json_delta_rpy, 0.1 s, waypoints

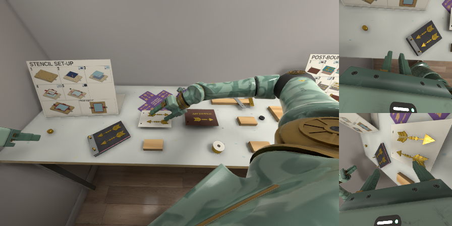R 476 -229 95, 41 65 -64, -14 -65 -75, 90. L 583 221 171, 34 -33 -88, -70 -71 0, 19. Base. Head -34 47. Camera 127 -45 537, 56 -38 -73, -57 -83 0

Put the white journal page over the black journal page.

{"right": {"position": {"x": -1.2, "y": -34.1, "z": -3.9}, "rotation": {"roll": 8.9, "pitch": -1.6, "yaw": -8.6}}, "left": {"position": {"x": 0.3, "y": -0.1, "z": 0.2}}, "base": {"forward": 0.0, "left": 0.1, "turn_left": 0.0}, "head": {"pan": 0.7, "tilt": 0.0}}
